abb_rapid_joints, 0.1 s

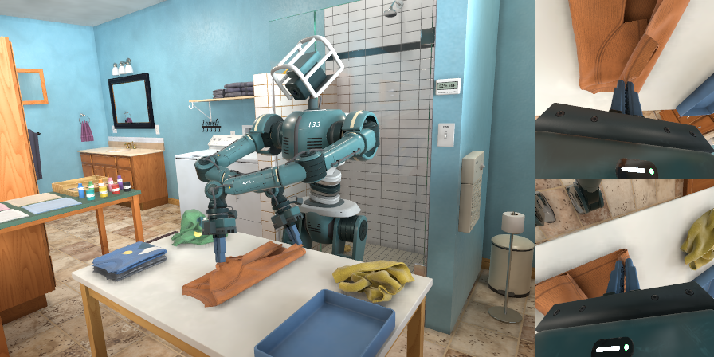R joints 70 20 -109 120 51 -53 112, 262 62 888, 0 46 -89, 3 89 46, 5. L joints 78 -4 -95 51 65 -83 57, 577 -5 929, 23 21 -95, 1 97 22, 3. Torso joints 476. Base. Camera 1278 776 1382, -76 -62 -20, -63 78 -5
T_ROB_R: MoveAbsJ [69.6,20.1,-108.8,120.1,50.6,-53.0,112.0], vmax, fine, tool0;
T_ROB_R: g_MoveTo 4.6;
T_ROB_L: MoveAbsJ [78.1,-4.4,-95.5,51.0,65.2,-82.6,57.5], vmax, fine, tool0;
T_ROB_L: g_MoveTo 3.1;
Set_torso [476.4];
Set_base [0.0,0.0,0.0];

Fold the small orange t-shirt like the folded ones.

T_ROB_R: MoveAbsJ [68.3,21.9,-109.3,120.2,48.6,-50.8,111.3], vmax, fine, tool0;
T_ROB_R: g_MoveTo 5.9;
T_ROB_L: MoveAbsJ [76.2,-8.0,-96.5,46.1,63.6,-80.9,57.4], vmax, fine, tool0;
T_ROB_L: g_MoveTo 0.0;
Set_base [-0.1,0.0,0.0];
